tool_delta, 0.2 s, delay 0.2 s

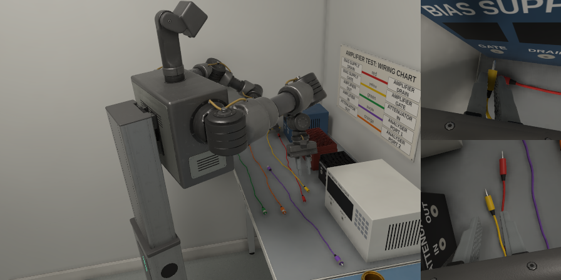R 303 762 1146, 5 95 -32, -99 1 -14, 26. L 278 779 1631, 44 78 45, 6 47 -88, 11. Base. Camera 836, -5 45 89, 99 11 0

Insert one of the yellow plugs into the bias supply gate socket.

R500500500 L508499504500500500489 B500500500
